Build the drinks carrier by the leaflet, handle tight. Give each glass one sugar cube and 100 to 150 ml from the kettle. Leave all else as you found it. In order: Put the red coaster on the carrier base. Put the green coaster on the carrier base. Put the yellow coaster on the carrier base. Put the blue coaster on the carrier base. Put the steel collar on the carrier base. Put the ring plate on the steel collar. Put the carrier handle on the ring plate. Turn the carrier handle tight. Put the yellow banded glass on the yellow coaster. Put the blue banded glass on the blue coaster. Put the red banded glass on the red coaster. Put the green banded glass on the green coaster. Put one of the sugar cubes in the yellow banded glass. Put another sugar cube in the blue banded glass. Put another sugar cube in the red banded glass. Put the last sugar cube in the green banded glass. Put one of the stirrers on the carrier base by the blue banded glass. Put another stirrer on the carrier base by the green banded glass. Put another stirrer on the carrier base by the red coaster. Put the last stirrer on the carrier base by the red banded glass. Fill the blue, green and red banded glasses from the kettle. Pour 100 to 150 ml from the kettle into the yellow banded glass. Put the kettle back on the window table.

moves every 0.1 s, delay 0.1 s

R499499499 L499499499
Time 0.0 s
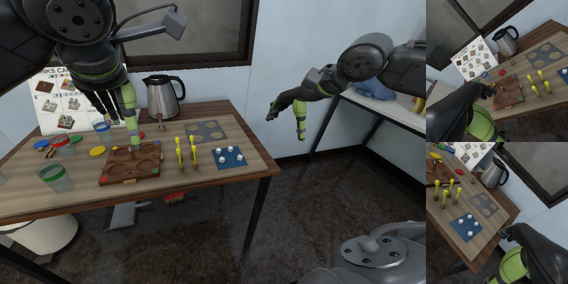C538 R549567351500600500452500587096t515488623i521606624m504606625r487607622l472604602e615528277 L459546319500600500548500413096t515512623i521394624m504394625r487393622l472396602e408531266 E472537

E510505
E535518
E567533
E590545
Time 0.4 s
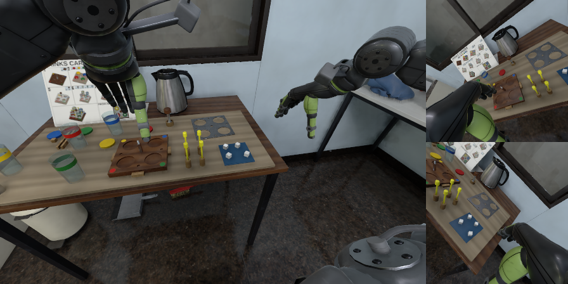C540 R559566347500600500459500591096t515488623i521606624m504606625r487607622l472604602e619527268 L466545322500600500541500409096t515512623i521394624m504394625r487393622l472396602e411530274 E476540

E594547
E576538
hold
hold
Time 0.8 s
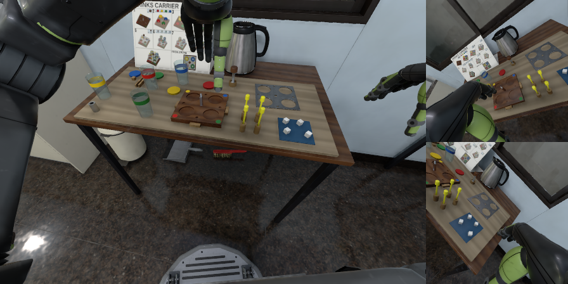C551 R598561319500600500494500600096t515488623i521606624m504606625r487607622l472604602e626523224 L503541329500600500506500400096t515512623i521394624m504394625r487393622l472396602e434526304 E498550

hold
hold
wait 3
R499498500
R499494500e500495500 L499495500e501495500
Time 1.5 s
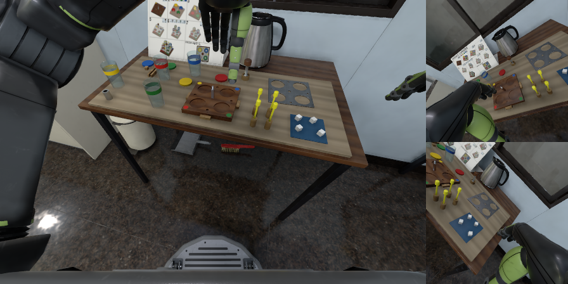C552 R602561315500600500499500600096t515488623i521606624m504606625r487607622l472604602e625522219 L507541329500600500501500400096t515512623i521394624m504394625r487393622l472396602e438525307 E500552

R499487500e500489500 L499488500e501488500
R499481500e500483500 L499481499e501482500
R499476499e500480500 L499476499e502478500
R499473499e500478500 L499473500e502476499
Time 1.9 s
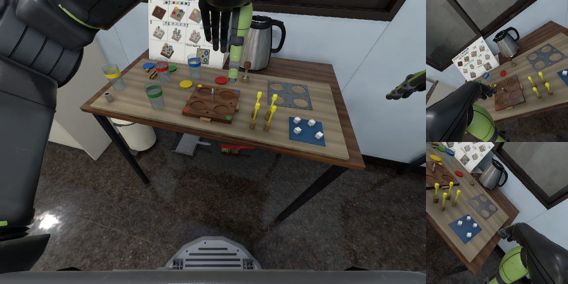C552 R602560315500600500499500600096t515488623i521606624m504606625r487607622l472604602e625522219 L507540329500600500501500400096t515512623i521394624m504394625r487393622l472396602e438525307 E500552

R499474500e500479500 L499475500e502477499
R499479500e500481500 L499480499e501480500
R499481500e500482500 L499481499e501481500
R499481500e500482500 L499481500e501482500
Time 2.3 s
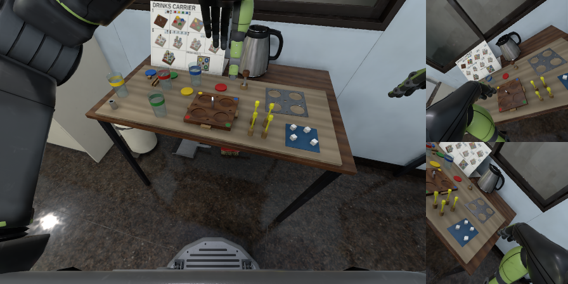C552 R602559315500600500499500600096t515488623i521606624m504606625r487607622l472604602e625522219 L507539329500600500501500400096t515512623i521394624m504394625r487393622l472396602e438524307 E500552

R499480499e500482500 L499480500e501481500
R499481499e501482499 L498481499e500482500
R499479499e501481500 L498480499e501480500
R499478500e500480500 L499479499e501479500
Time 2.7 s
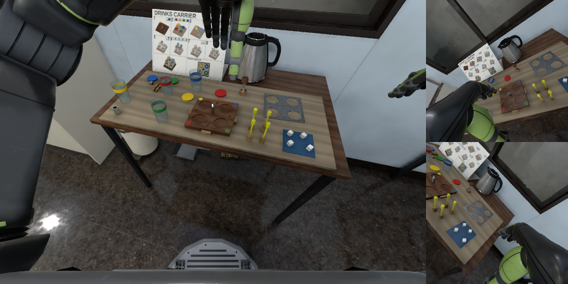C552 R602559315500600500499500600096t515488623i521606624m504606625r487607622l472604602e625522219 L507539329500600500501500400096t515512623i521394624m504394625r487393622l472396602e438524307 E500552

R499479500e500480500 L499479499e501480500
R499479499e500481500 L499480499e501480500
R499480499e500481500 L499480499e501481500
R498484499e500482499 L499484499e500483501
